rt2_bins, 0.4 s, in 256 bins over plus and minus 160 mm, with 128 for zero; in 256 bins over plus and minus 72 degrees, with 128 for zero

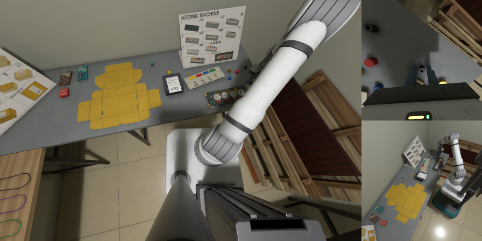R 516 -346 17, -1 0 -100, -64 -77 0, 25. Base. Camera -20 149 696, 36 -1 -93, -1 -100 0

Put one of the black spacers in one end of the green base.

0 128 128 128 128 128 128 255 128 128 128
